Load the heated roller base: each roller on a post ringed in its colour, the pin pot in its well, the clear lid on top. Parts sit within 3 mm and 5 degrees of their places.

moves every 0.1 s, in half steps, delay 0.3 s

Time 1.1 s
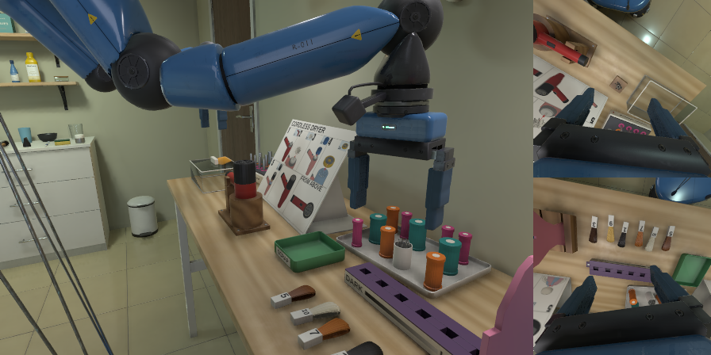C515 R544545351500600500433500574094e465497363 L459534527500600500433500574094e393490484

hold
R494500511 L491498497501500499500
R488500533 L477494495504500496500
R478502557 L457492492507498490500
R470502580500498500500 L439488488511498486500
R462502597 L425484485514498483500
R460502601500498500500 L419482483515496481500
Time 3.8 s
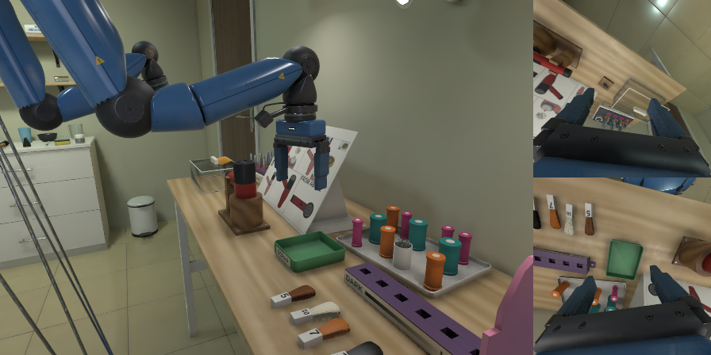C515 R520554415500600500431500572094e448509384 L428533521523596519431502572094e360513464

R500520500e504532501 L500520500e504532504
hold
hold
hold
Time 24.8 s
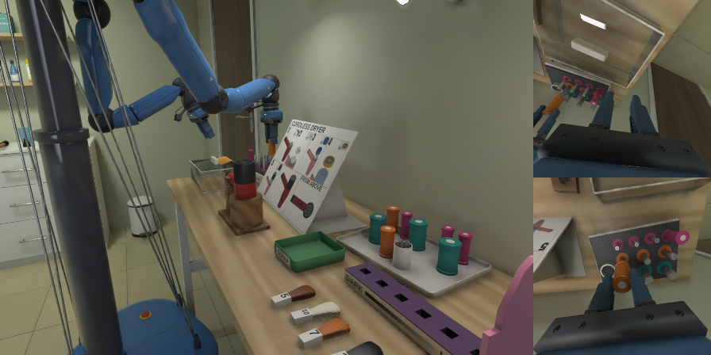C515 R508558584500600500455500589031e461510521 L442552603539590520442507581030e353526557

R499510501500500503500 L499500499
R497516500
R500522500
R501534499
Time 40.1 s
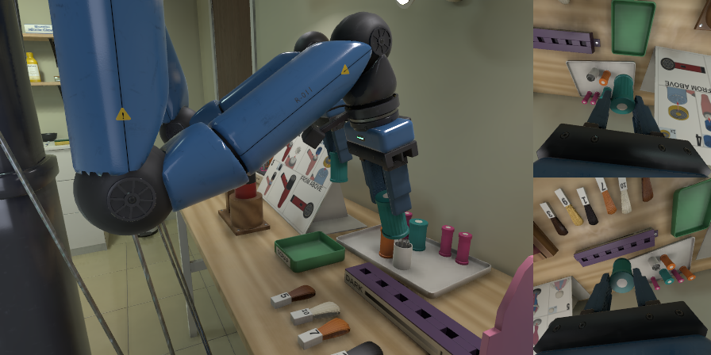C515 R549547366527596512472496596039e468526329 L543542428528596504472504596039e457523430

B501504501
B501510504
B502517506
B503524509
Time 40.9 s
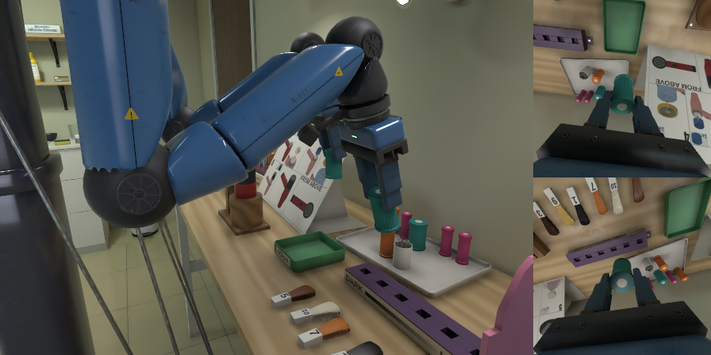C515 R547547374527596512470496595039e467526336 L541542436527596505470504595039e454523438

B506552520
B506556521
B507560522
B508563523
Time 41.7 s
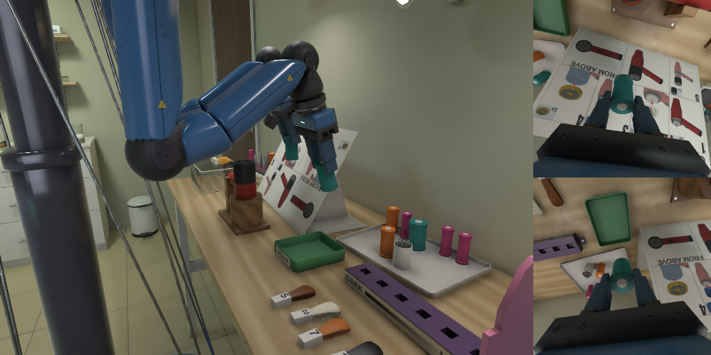C515 R533547431525596515459496591039e458526384 L520542492527596508460504591039e434523483

B508566525
B507564524
B507561523
B507559522
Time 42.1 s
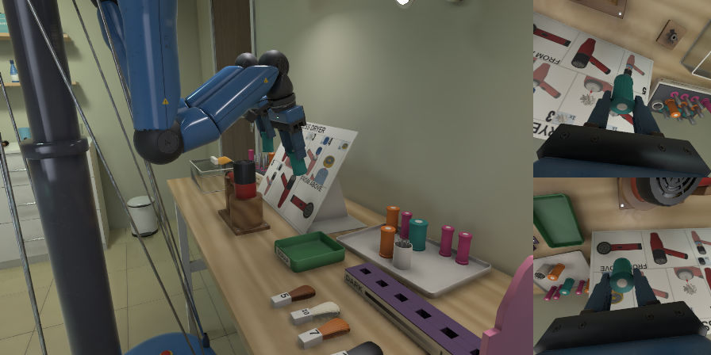C515 R520547468524596517452496588039e449526415 L502542527526596509453504588039e417523512

B507555520
B506550518
B506545517
B505540515
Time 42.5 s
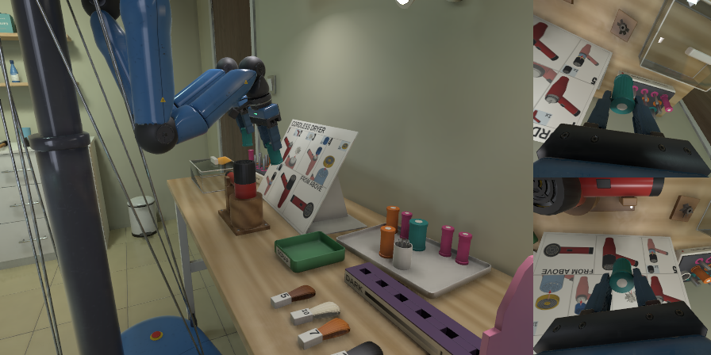C515 R508547497523596518446497584039e438526442 L485542555525596511447504585039e400523537

B504534513
B504528510
B503521508
B502514505
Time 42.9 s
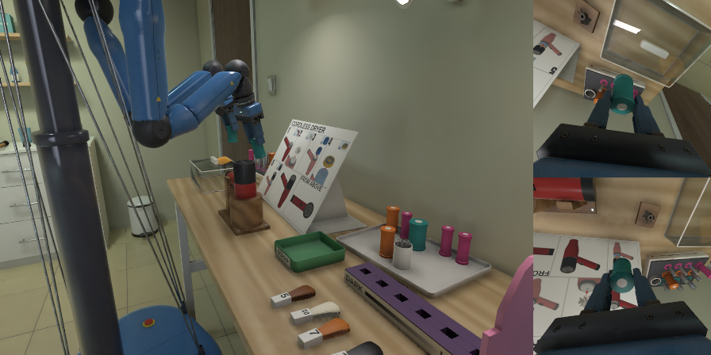C515 R493547525522596520441497581039e429526463 L468542581525596512442504581039e386523555

B501507503
hold
hold
hold
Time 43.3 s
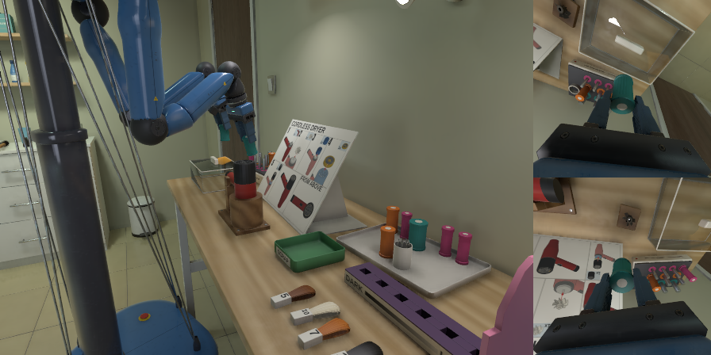C515 R487547536521596520439497579039e424526472 L460542592524596513440504580039e378523563

hold
hold
hold
hold
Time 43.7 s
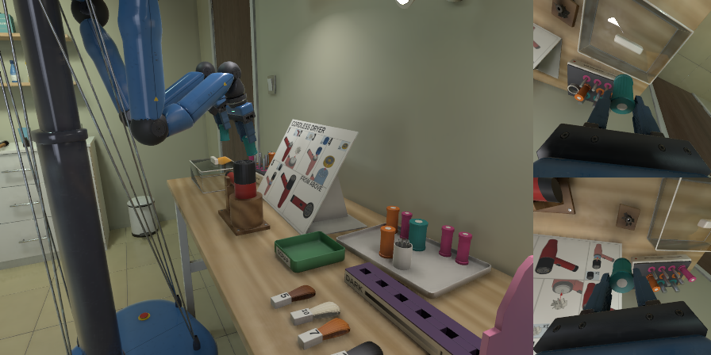C515 R487547536521596521439496579039e424526473 L460542592524596514440504580039e378523564

hold
L503500500
L516504507500502500500
L533508518500504500500
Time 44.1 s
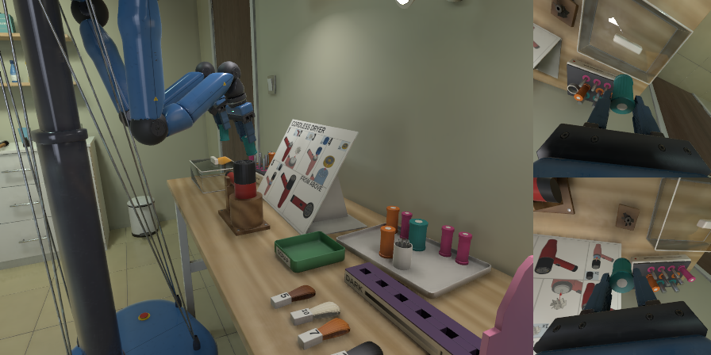C515 R487547536521596520439497579039e424526473 L460542592524596513440504580039e378523564

L553512529501506501500
L573516537503508500500
L583520541503508500500
L587520543503510500500
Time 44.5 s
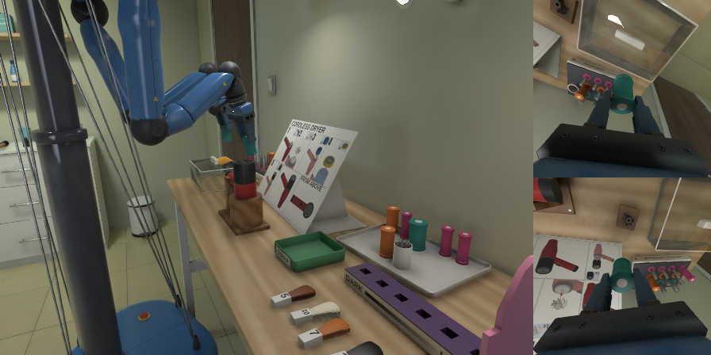C515 R487547536521596521439496579039e424526473 L464543594524596513441504581039e381522565

L587520546503510500500
L585520544503510500500
L585520544501510499500
L581520543501510499500
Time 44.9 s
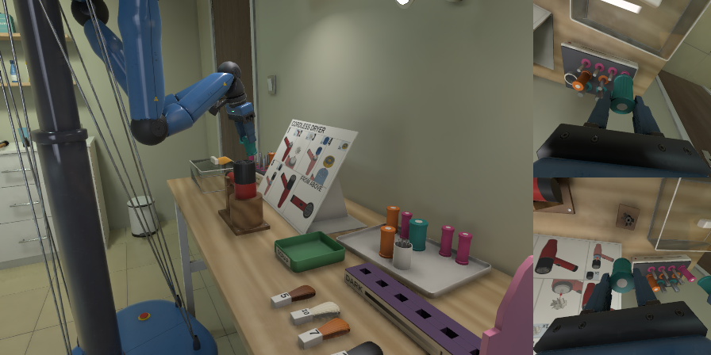C515 R487547536521596520439496579039e424526473 L481548603524596513446502584039e395516570

L568518536503508500500
L551518525503506500500
L528518514
L510518504
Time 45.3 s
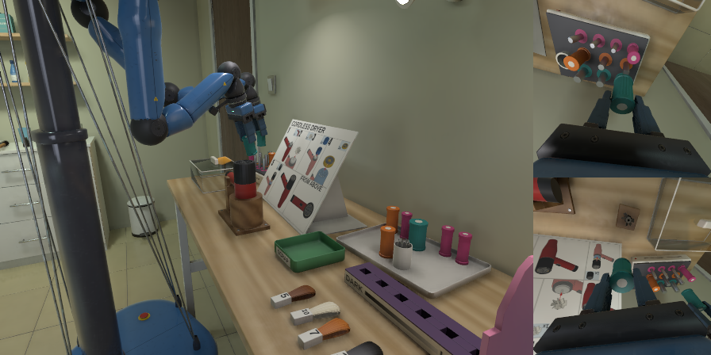C515 R487547536521596520439496579039e424526473 L500553612524596512453501588039e411505578

L501512501
hold
hold
hold
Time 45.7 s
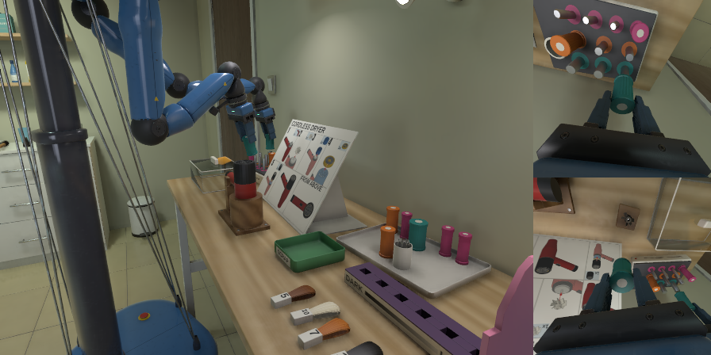C515 R487547536521596520439496579039e424526473 L507557616524596512455500589039e418498580

L499506501
L497512503
L499516501
L500522500
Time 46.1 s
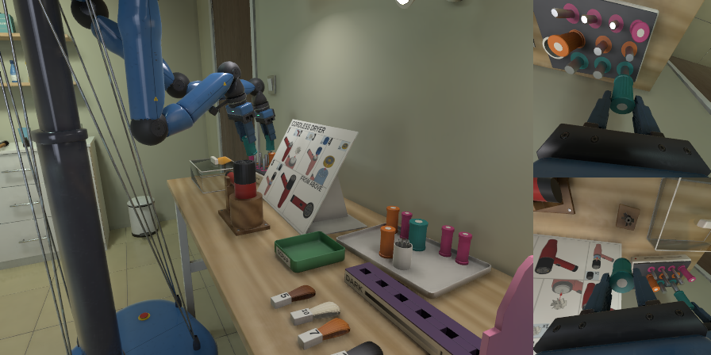C515 R487547536521596520439496579039e424526473 L507558616524596513455500589039e418498580

L499532499
L499540499
L500540500
L500534500
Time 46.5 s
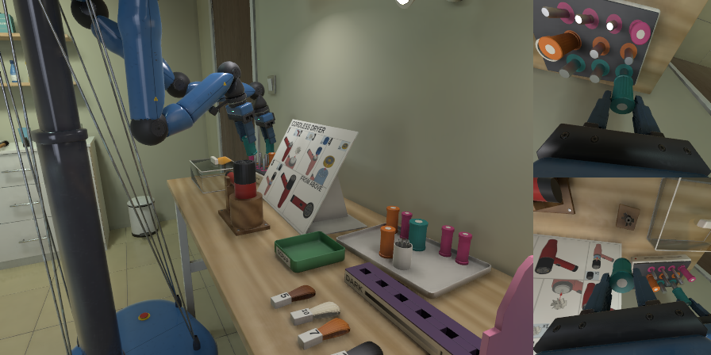C515 R487547536521596520439496579039e424526473 L507563617524596512455500589039e419497581

L500524500
L500512500
L500504500
hold
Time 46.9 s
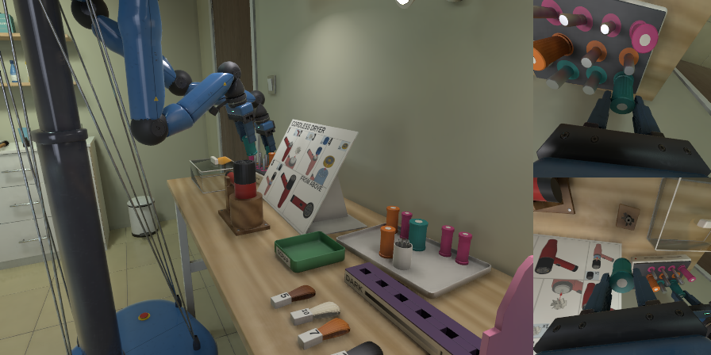C515 R487547536521596520439496579039e424526473 L507571617524596512455500589039e420495581

hold
L500500500500500500510
L500500500500500500506
hold
hold
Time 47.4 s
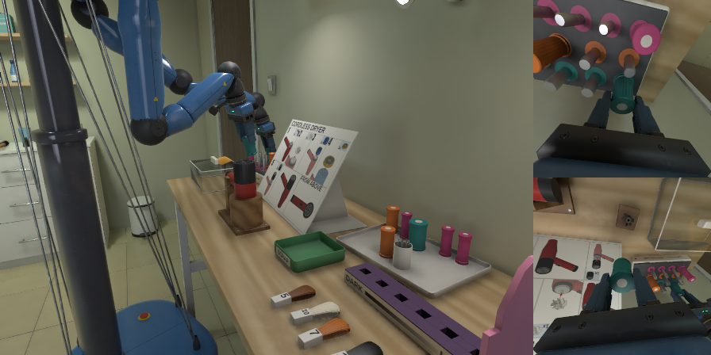C515 R487547536521596520439496579039e424526473 L507572617524596513455500589039e421494582

hold
L497500500
hold
hold
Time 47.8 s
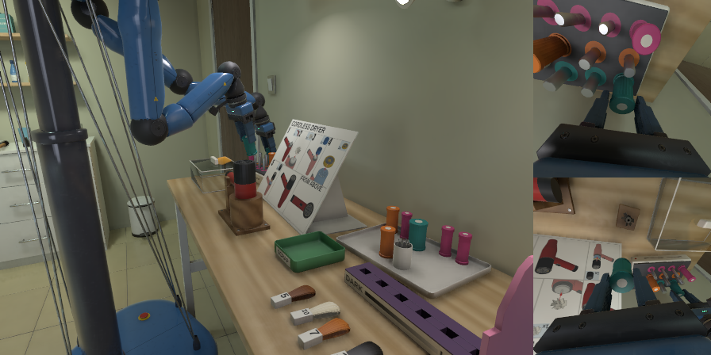C515 R487547536521596520439496579039e424526473 L507572617524596513455500589045e421494582

hold
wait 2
R509500514499502501500 L500482500
R519502532497502503500 L497464497
R530504552494504506500 L479458490500498497500
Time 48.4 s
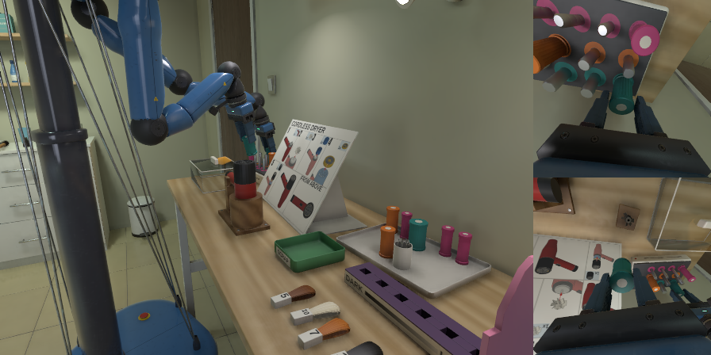C515 R487547536521596520439496579039e424526473 L507573617524596513455500589045e421495582

R540504567494506509500 L457460484499496496500
R543504576493508510500 L435470475500496494500
R545504577492508509500 L418476470501494493500
R546504579492508509500 L409484464499492493500
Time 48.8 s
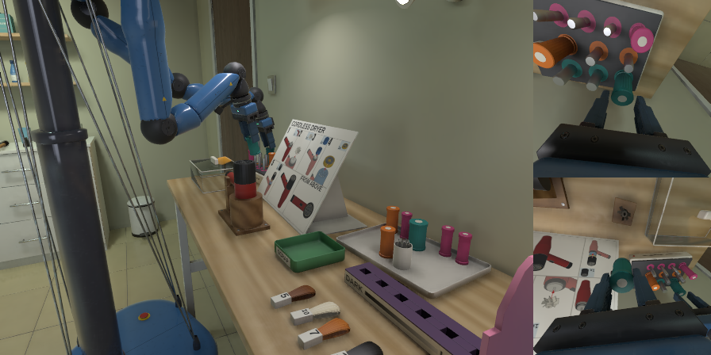C515 R491548543519597518441497581039e431526480 L505566616525596513455500589045e416500580

R548504580493508510500 L408490463499492493500
R548504580493508510500 L408494463500492492500
R549506581493508510500 L408494463500492492500
R549508581493508510500 L406494464499492493500
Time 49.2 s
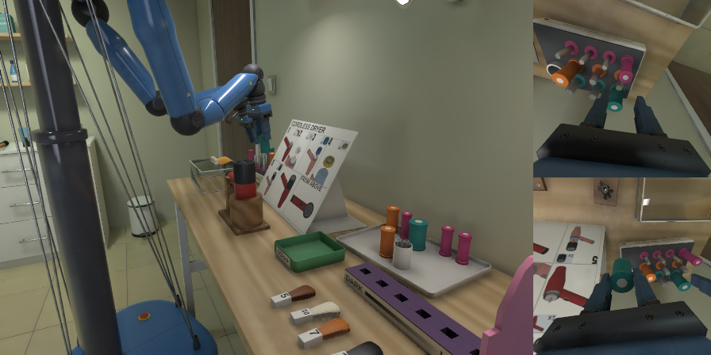C515 R502549560512599510446498584039e446522498 L488560609530594514451503587045e397515573

R546510579494508509500 L406494464500492492500
R538514567494506506500 L412494464500492492500
R529520551496504504500 L420494467500494494500
R517524528499502504500 L439494477500496497500
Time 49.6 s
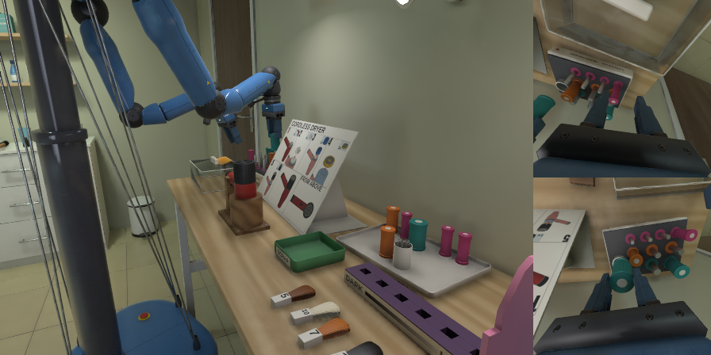C515 R513551578504600504452499588039e461511516 L468558601535592516446506584045e375524564

R507524510 L460496483
R501518501 L480500492500498500500
hold
L500500500
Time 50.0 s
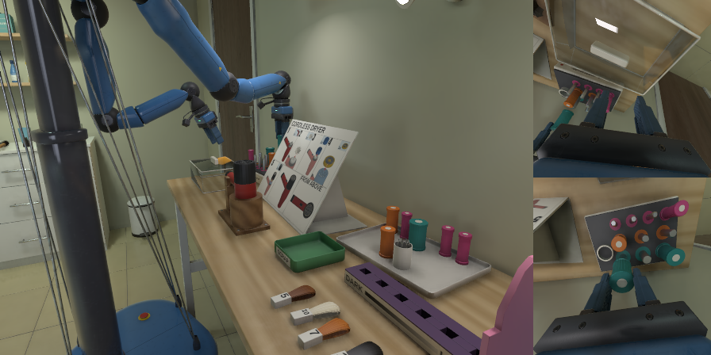C515 R519555590500600499455501589039e469500528 L450557595539590517442509581045e356526557

hold
hold
R500498500
hold
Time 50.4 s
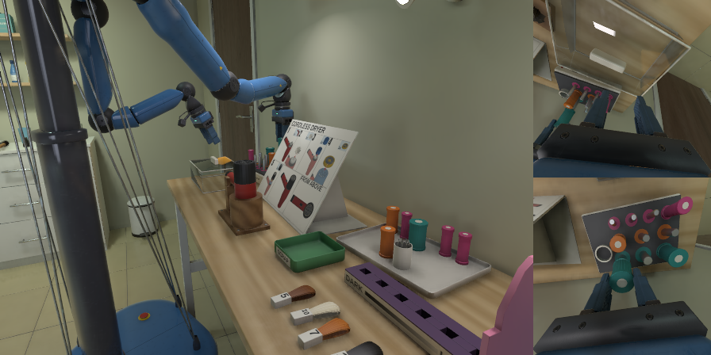C515 R519558590500600500455500589039e469500528 L448557594539590518442509581045e353526556

hold
R500498500
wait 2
R500504500
R500512500
R500518500
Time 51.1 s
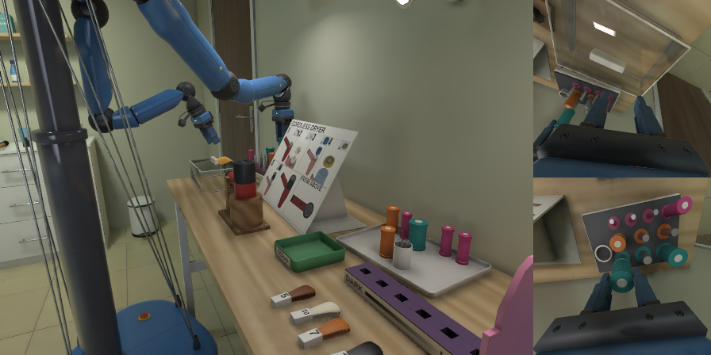C515 R519558590500600500455500589039e469500528 L448557594539590518442509581045e353526556

R500524500
R500532500
R500538500
R500538500
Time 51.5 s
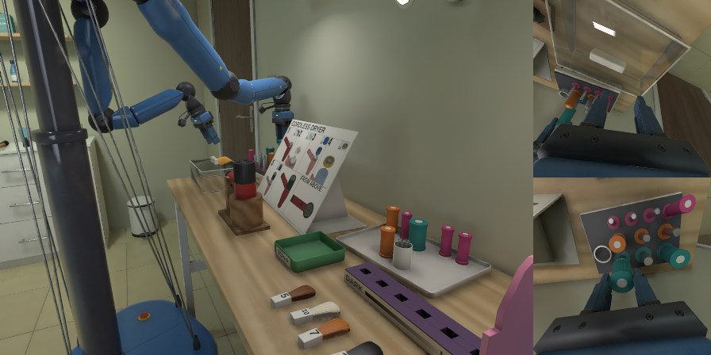C515 R519560590500600500455500589039e470499528 L448557594539590518442509581045e353526556

R500534500
R500524500
R500514500
R500506500
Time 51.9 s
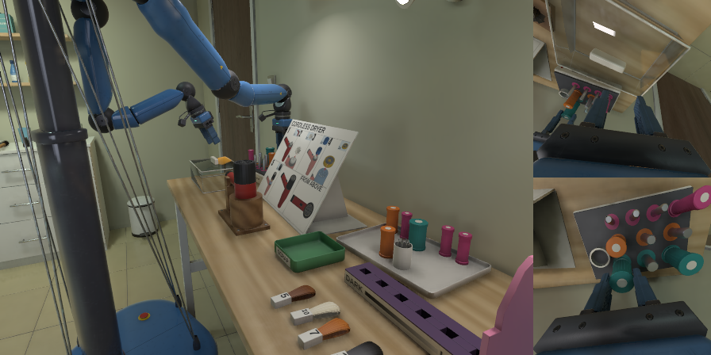C515 R519568590500600500455500589039e470499528 L448557594539590518442509581045e353526556

hold
hold
R500500500500500500506
hold
